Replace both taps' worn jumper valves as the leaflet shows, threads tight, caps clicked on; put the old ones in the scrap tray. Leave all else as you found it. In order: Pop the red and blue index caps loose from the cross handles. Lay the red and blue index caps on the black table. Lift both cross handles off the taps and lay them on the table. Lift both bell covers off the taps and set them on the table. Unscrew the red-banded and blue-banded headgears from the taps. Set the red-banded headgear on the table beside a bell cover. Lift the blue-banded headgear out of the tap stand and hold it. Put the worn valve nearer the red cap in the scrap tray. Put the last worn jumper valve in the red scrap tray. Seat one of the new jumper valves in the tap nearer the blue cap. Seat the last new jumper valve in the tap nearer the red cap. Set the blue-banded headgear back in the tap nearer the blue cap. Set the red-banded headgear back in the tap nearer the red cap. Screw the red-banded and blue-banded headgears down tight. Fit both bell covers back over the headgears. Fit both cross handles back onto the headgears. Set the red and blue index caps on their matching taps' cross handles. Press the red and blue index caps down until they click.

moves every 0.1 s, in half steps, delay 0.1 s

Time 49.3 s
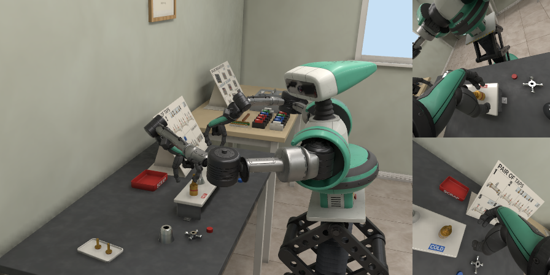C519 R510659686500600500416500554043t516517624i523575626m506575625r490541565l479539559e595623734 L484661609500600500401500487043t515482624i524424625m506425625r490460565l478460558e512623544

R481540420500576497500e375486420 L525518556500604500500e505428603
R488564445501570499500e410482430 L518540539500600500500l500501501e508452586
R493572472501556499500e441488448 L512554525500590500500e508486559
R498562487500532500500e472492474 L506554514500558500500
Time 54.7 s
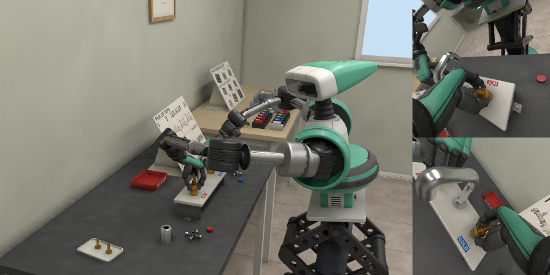C519 R506677671502600500402502479021t514529624i524565626m505565625r490543556l478542551e591617733 L489675621499600500416499445020t517470623i524435624m505435625r490457556l478458551e512615546

R500500500499414501500i498489497 L503498497501414499500e527482427
R500500500499414501500 L501498499501414501500
R500498500500412500500 L501498499501412501500
R500498500499414499500 L501498499503414500500e534466452
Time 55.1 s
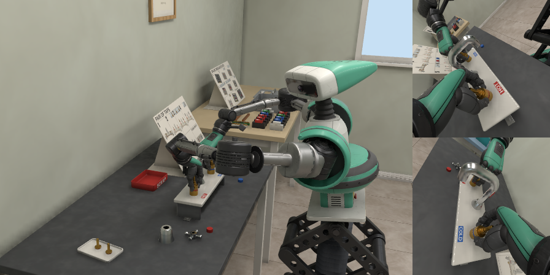C519 R506677671502600501435502424021t515528624i524565626m505564625r490543556l478542551e592620733 L489675621500600500467500406020t517470623i524435624m505434625r490457556l478458551e517611530

R501500499497418500500m501491497 L501498499503418500500t502471488i497515495
R501500499499422501500 L501498499500422500500e526438489
R501498499500430500500t501517495i498490497m500492497 L500498497500430500500
R501498499500438500500t502516495e451504471 L500498497500438500500
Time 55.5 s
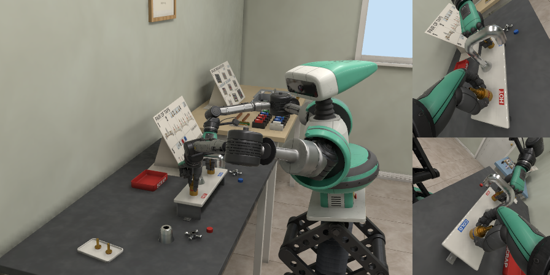C519 R506677671502600500489500401021t514528624i524564626m506564625r490543556l478542551e583624729 L490675621501600501525501403020t517470623i524435625m505434625r490457556l478458551e523601524

R501500499500440500500t502515496i498491497m500493497 L500498497500440500500e509462517
R503500500501434501500 L501500499499434501500t501471488i497516495e496502504
R501498499503428500500t502517495m500492497 L501500499500426500500e484534499
R501498499501422499500t503519494i498490497m500491497 L499500499500420500500e474548511
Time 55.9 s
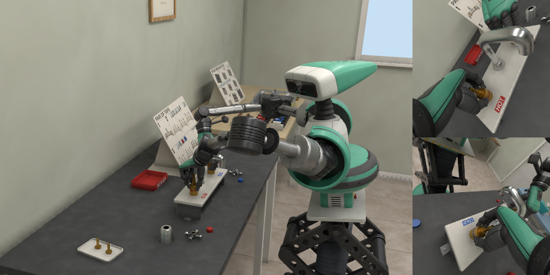C519 R506677671501600500537500407022t514527624i524564626m506564625r490543556l478542551e572625722 L490675621500600501567500426020t516470623i524434625m505434625r490457556l478458551e525594526

R501498499500412500500t503521494i498489497 L497500497500410500500
R501500499501402501500 L496500499499402501500
R501500499501400501500t502520494e451476438 L496500499497398500500
R501498499503400500500t501519494i499490497e461450442 L494500497499398499500t500471488i498515495m501514494
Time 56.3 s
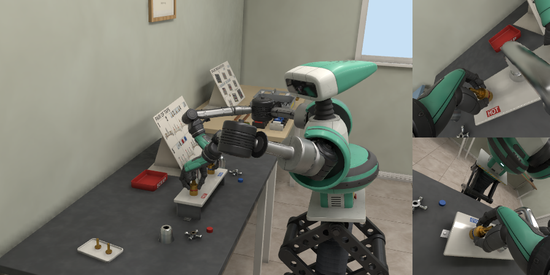C519 R506677671501600500587499451021t515527624i523564626m506563625r490543556l478542551e560625710 L490675622500600502599500484020t517470624i523435625m505435625r490457556l478458551e520598533

R501498499503398500500t501517495i499491497m500494498e471442449 L496498496499398501500
R500498500503408500500t501516496i499492498m500495498e482456461 L497498497499406501500t500472489i498513496m500512495
R500498500501444499500t500515496i499493498 L497498497497442500500t500473490i498511496m500511495
Rt500514496m500496498 Lt501474490i498510496m500510495
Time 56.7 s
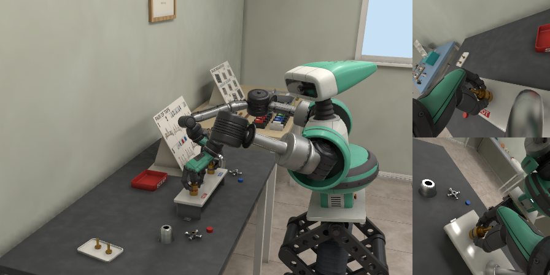C519 R506676671501600500599499511022t516527624i524564626m506563625r490543556l478542551e554615699 L489675622499600502589500546021t515472624i524437624m506435625r490457556l478458551e515598552

Rt500513496 Lt502475491i498509497
R501500499501500501500t500512497i498494498 Lm499510496
Rt501515496i498493498 Lt503473491
Rt501521494i498490497m500493497
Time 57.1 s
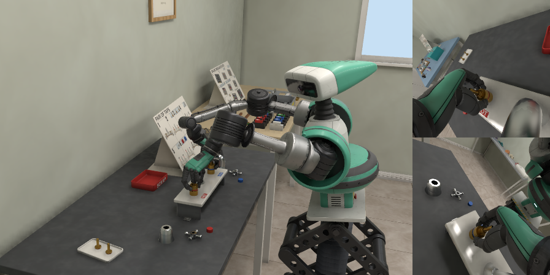C519 R506676671501600501598499520022t515527624i524564626m506563625r490543556l478542551e554615699 L489675622499600501585500553021t513472624i524437624m506435625r490457556l478458551e515598555

R500498500t501516496i499492498m500494498 Lt502481494i499507498m500508497
R500498500500504500500t500505499i500498499m500498499 L500498497501502499500t501494498i500502499m500502499
R500500500500508500500t500499500i500501500m500501500 L501498499501506499500t500501500i500499500m500499500
R500500500500512500500t500498500i500502500m500501500 L503498500499514499500t500501500i500499500m500499500
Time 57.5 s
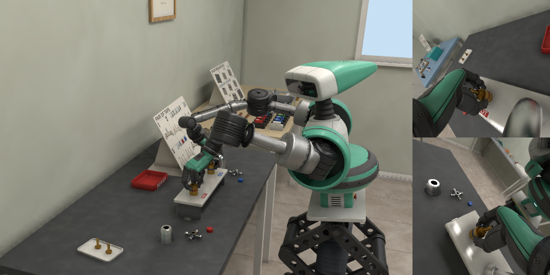C519 R506676671501600501598499518023t515526624i524564626m506564625r490543556l478542551e554615699 L489675622499600502585500552023t514473624i524436624m506434625r490457556l478458551e515598554

R500500500500526500500t500498500i500502500m500502500 L503498500499528499500t500501500i500498500m500498500
R500500500500560500500t500497500i500502500m500502500e509506517 L501500499500560500500t499502500i500498500m500498500
R500500500500592500500t500496500i499506500m500506500r500499502l500499501 L501500499500590500500t500505500i500495500m500495500r500501502l500501501
R501498499500606500500r500499504l500498504e532508551 L503500497500606500500m501496500r500501504l500501504e526506401
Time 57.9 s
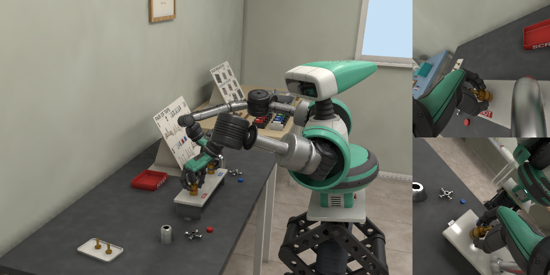C519 R506676671501600501599499485029t515523624i524567626m506567625r490543556l478542551e555616700 L489675622500600501598500521028t514476624i524433625m506432625r490457556l478458551e516598548

R501500499500608500500t500499500i500503500l501497504 L503500497501608499500t501502500m501498500l500501503
R501498501500606500500m501501500r500499506l501499505e554500569 L503500497501606499500r500501506l501501505
R501498501499602501500 L503500497500602500500t501499500
R500498500499592501500r500499505l500500503e563492561 L501498496500592500500r500501505l500500503e522514452
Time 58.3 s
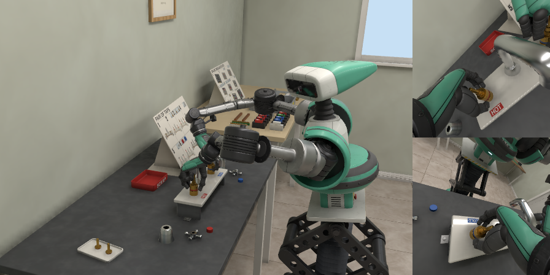C519 R506677671502600502559500419035t515521624i524572626m506571625r490541562l479539556e563617713 L489675621501600500584500446035t514479624i524429625m507429625r490459562l478460556e521601528

R500498500499580501500r500500502 L500498497501580499500i500499500r500500502l500500502
R500498500499576501500r500500502l500500502 L497498500504574498500i500499501r500500502
R501498499499574501500e560486539 L499498501503574500500e494548486
R501498499499574501500 L499498501503574500500l501500501e487570493
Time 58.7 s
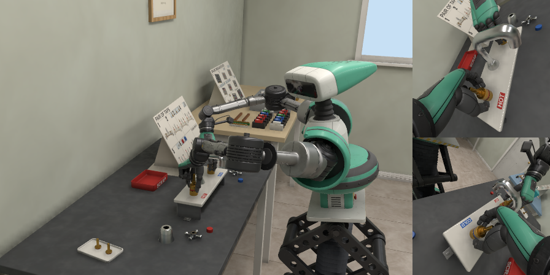C519 R506677671502600501502501400035t515522624i524572626m507571625r490540565l478539559e576616724 L489675621500600500538500408034t515478624i524428625m507429625r490460566l478460558e524604521

R501498499499576501500 L500500500501576499500e481574509
R501500501499584501500 L499502499501584499500l500501501e476566526
R500498500500588500500e546448510 L499500501501590499500
R501498499500580500500 L500500503501582499500
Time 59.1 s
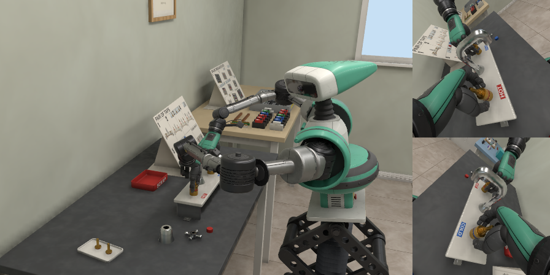C519 R506677671502600501445502417035t515522624i524572626m507571625r490540566l478539559e588610730 L489675621500600500479500402034t515478624i524428626m507429625r490460566l479461559e520618523

R501498499500570503500e515438487 L501500501500570500500
R503500497499564501500e506450484 L500500500500564500500
R503500497500564500500e500480492 L497500500500564500500
R501500499501568499500e492512500 L499500501499568501500
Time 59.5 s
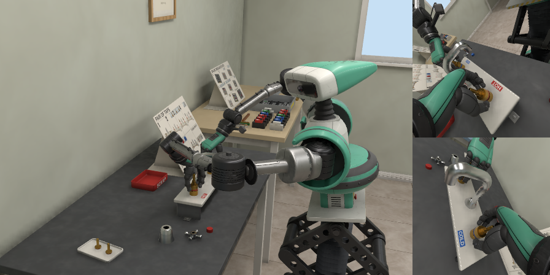C519 R506677671501600500413501450035t515522624i524572626m507571625r490540566l478539559e592598728 L489675621500600501437501422034t515478624i524428626m507429625r490460566l478461560e515622534

R499498501500572500500e486526503 L500500503499570501500
R499498501500580500500e469532498 L500500503499580501500e485494578
R497498500501594499500 L497500500499594501500
R497498500503606500500 L497498500499604501500e495488591
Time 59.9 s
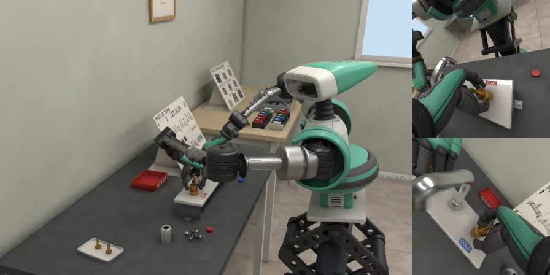C519 R507677671502600499401502511035t515522624i524572626m507571625r490540566l478539559e589603729 L489675621500600501403500475034t515478624i524428626m507429625r490460566l478461560e511623549

R499500499503608500500 L500502500499606501500e499482584
R501500499503608500500 L497498500497606503500e504464575
R501498499501608499500 L497498500497608503500e509456558
R503498497501584499500e444494443 L500498500497584503500
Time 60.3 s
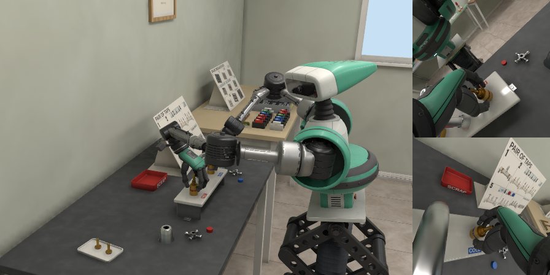C519 R506676671500600500439500579035t515522624i524572626m507571625r490540566l478539559e573601718 L488675621500600501414499552034t515478624i524428626m507429625r490460566l478461560e510619566

R503500497501542499500 L500500500497540503500
L499500499499510501500
hold
hold
